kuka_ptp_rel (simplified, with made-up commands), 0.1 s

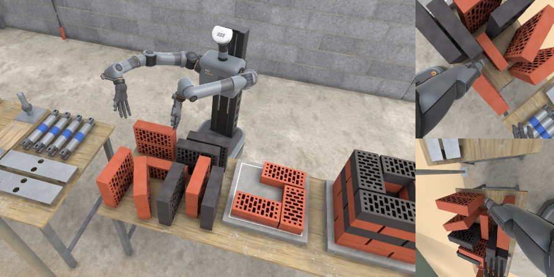R joints 81 71 -66 53 -47 71 -70, 731 -268 397, 48 87 -8, 10 -15 -98, 26, tips 58 103 74, 33 137 103, 6 153 102, -22 144 97. L joints 117 42 -104 60 -45 68 -45, 664 -60 376, 28 -82 -49, -4 -52 85, 28, tips 58 -103 74, 33 -143 96, 6 -153 101, -22 -144 97. Torso joints 430. Base. Camera 1647 683 1455, -63 -30 -72, -47 88 5

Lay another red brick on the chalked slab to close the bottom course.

R: PTP_REL {A1 -0.71, A2 0.23, A3 0.13, A4 0.72, A5 0.07, A6 -0.62, A7 -0.13}
R: GRIP(27.0)
R: SET_index({index_x 0.3, index_y 1.8, index_z -1.7})
L: PTP_REL {A1 -0.39, A2 0.29, A3 -0.05, A4 0.72, A5 -0.30, A6 -0.65, A7 0.10}
L: GRIP(28.0)
